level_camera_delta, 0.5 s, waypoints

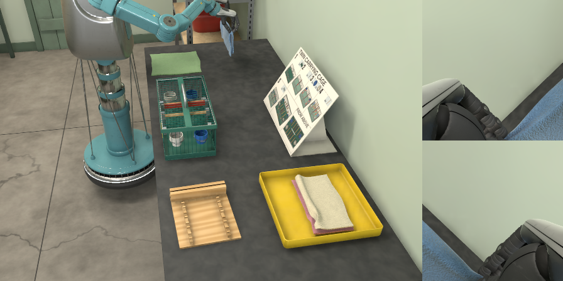R 101 838 2031, 23 97 5, 95 -24 19, 0, tips 15 35 125, 21 50 126, 4 51 124. L 69 839 2224, 24 97 3, -96 24 -12, 0, tips 16 -33 124, 21 -48 125, 5 -46 125. Base. Camera 1855, 0 60 80, 100 1 0

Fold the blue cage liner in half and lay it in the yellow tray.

R500500500500500501499t504537481i497475487m500491495 L500500500500500501500t504465484i497523488m500510494 B500469500
